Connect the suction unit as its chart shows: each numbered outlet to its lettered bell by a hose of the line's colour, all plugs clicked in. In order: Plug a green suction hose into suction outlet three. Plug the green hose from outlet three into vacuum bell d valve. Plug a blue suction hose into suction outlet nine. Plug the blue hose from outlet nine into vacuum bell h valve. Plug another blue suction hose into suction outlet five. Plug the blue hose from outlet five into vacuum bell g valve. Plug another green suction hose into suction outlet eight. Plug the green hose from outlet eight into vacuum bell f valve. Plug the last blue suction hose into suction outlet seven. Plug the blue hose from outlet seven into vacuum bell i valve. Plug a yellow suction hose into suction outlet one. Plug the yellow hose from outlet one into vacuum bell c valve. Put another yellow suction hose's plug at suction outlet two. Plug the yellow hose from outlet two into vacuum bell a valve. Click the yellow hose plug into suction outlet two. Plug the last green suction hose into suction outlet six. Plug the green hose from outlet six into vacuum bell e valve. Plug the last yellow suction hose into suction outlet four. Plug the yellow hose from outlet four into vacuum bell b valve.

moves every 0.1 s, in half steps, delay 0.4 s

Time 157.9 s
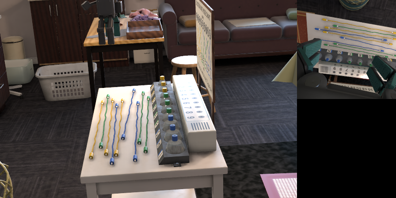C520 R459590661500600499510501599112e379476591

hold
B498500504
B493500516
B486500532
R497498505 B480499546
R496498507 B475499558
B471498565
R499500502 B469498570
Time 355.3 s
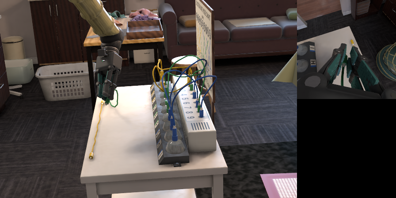C520 R452634651489571431416530544012e413511613

R530478549524522478500e494492484
R531484547523522479500e495494489
R534486547523522479500e496494492
R539486545524524478500e496496492
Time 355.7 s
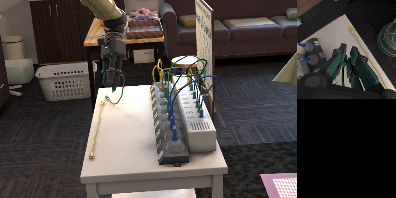C520 R458625660492585448432533565012e409506609

R542488542524522478500e496496492
R544490539523522477500e497498493
R549492535523522477500
R553494533524522478500
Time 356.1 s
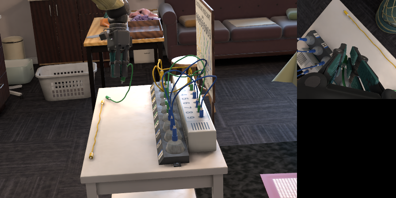C520 R465621671498593464449530581012e408504607

R556496528524522478500
R558498522523522477500e501500496
R560500518523522477500e503502495
R568502514522520478500e504506501
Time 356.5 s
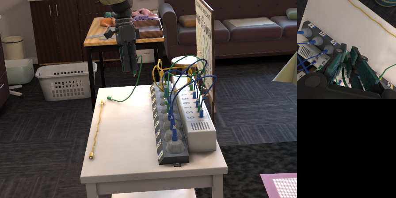C520 R475619679509597480469522593012e407504606

R577504511519516482500e511516505
R591508508512510489500e527536511
R603512504504504493500e541554518
R609524503e548566525
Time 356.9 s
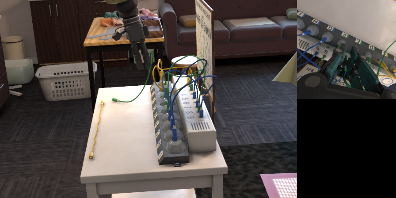C520 R487618685523597494488509599012e408504606

R600536502e548572529
R569548501
R536554500
R513536499
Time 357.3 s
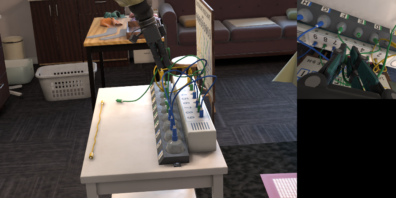C520 R507619687531595501497500600012e414512608

hold
R497500501
hold
hold
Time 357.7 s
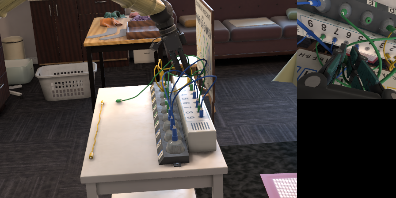C520 R522628687531595501497500600012e422525613

hold
R500538500
R500574500501500498500e518532509
R507588500e521542512
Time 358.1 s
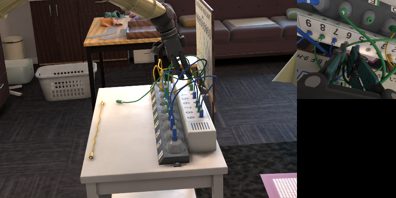C520 R523630687532595501497500600012e422526614

R516572498502500497500e520540513
R520548499e517536511
R522524500e513530509
R513516502e508520506
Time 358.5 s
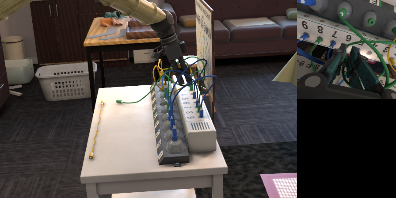C520 R523638687532595501497500600012e424529615

R504516501e505512503
R500516500e504508505
R498518499e504510505
R498524499e505514503
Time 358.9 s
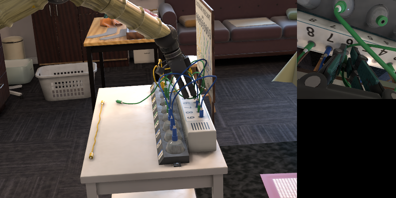C520 R527649687533594502497499600012e427537617

R498528499498500503500e506518502
R500524500498500513500
R501520498499500523500
R501512498498500528500
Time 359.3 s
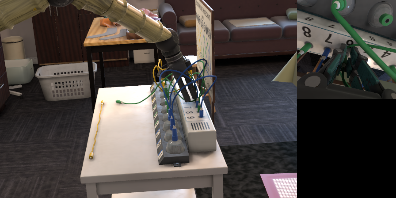C520 R528652687534594502497499600012e428539618

R498512499499500526500
R498518499501500517500
R498524499
R498526499
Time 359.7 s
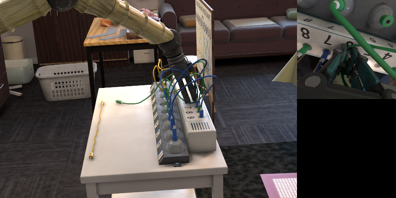C520 R528654687530595501497500600012e430543618

R498524499
R498512499
R498500499
R498496499
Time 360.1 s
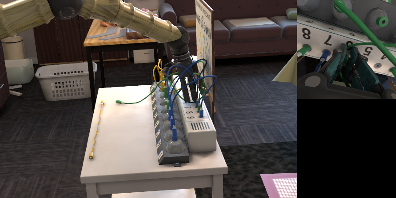C520 R528653687518598502497499600012e432548618

hold
R498498499499500502500
hold
hold
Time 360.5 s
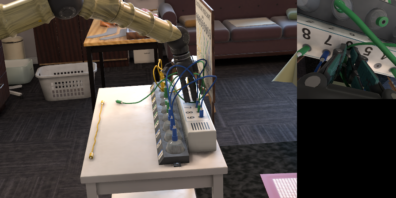C520 R528653687517599502497499600012e431548618

R498498499498500499512
hold
hold
hold
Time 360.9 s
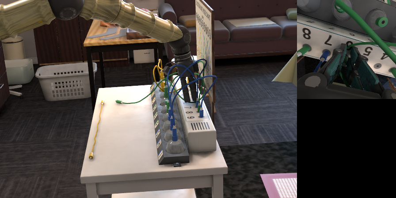C520 R528653687515599501497499600012e432549618

hold
hold
R496494502
R484468502
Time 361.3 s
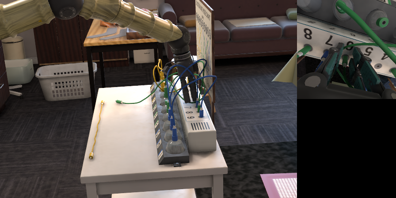C520 R528653687516599501497500600024e431548618

R472440498e487454477
R471412497
R475400498
R481396499501500503500
R477400499e477448477
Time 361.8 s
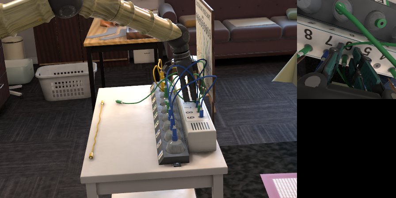C520 R527651687516599501497500600024e431546618

R457410496e471442468
R436424496e462434463
R414448496e457432460
R402470495e458438458
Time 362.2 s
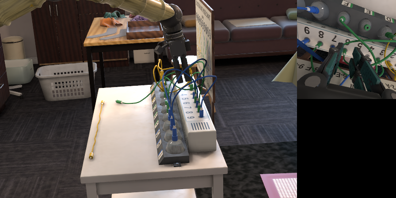C520 R521631687516599501497499600024e425532613

R396486498502506511500e466454461
R395494502506514521500e476470464
R397498518509518526500e485484476
R405500531508518527500e493492486
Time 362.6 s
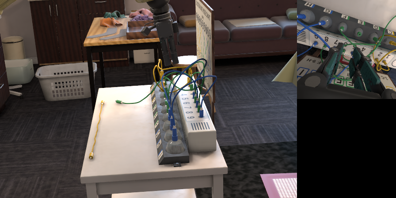C520 R508615685516599501497499600024e418518605

R441500523505512518500e501500496
R479500510
hold
R500502500501500503500
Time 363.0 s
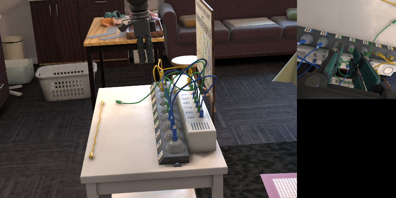C520 R486613686506600504505495600024e411510598

hold
R498500503499502502500
R494502508499504504500
R489508517502506508500e503502517
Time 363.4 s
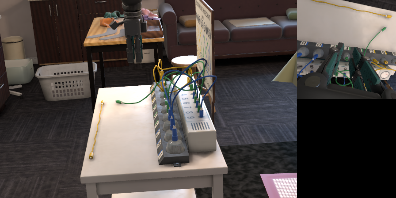C520 R478612689499600506511494599024e411510597

R483512525504508512500e504500527
R478514533503510517500e503500536
R471514543506514521500e506504542
R467516553506516523500e505504547
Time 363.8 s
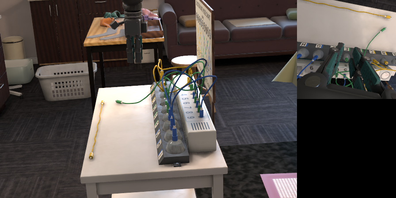C520 R478613690497600506513494599024e412510598

R467514557508518524500e505506554
R464514565508520527500e504508558
R465512570508522527500e505510561
R466510576510522528500e504510563
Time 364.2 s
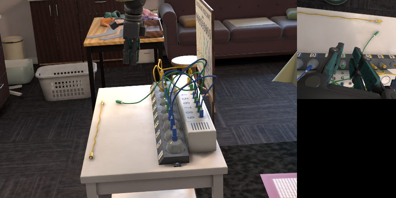C520 R473616697485598510521493597024e412510605

R468506580510522528500e503512564
R471504579511522527500e501514560
R474502579511522524500e500514558
R476500575511520524500e499514555
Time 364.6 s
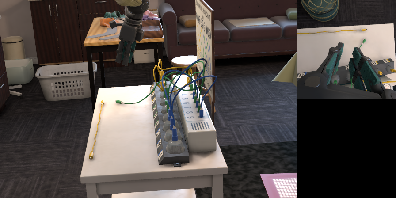C520 R466619711469593519537494593024e413512618

R479498570510518521500e498514549
R484498564509516518500e497512544
R488496554509514516500e497510537
R491496542507510512500e498510528
